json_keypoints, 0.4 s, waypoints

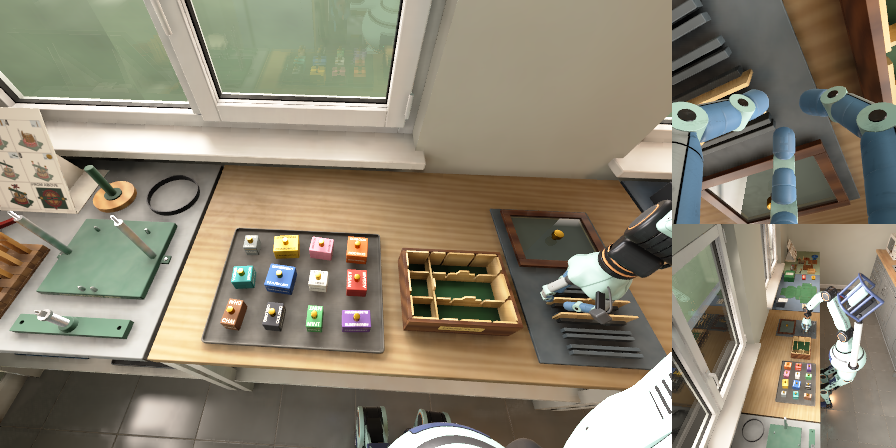R 310 -261 106, 1 1 -100, 82 57 1, 27, tips 0 -21 146, 19 11 146, -18 10 147. Base. Head 3 54. Camera 46 214 709, 58 3 -81, 5 -100 0
{"arm": {"points": [308.3, -262.0, 226.0, 290.5, -274.4, 105.7, 328.8, -247.7, 106.3], "thumb": [0.0, -21.4, 146.5], "index": [18.9, 10.6, 146.3], "middle": [-18.2, 10.5, 146.8]}, "base": [0.0, 0.0, 0.000], "head": [0.051, 0.948]}

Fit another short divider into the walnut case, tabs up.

{"arm": {"points": [291.5, -372.6, 210.7, 279.6, -393.4, 90.8, 303.3, -352.9, 90.6], "index": [18.9, 10.8, 146.2], "middle": [-18.4, 10.5, 146.9]}}
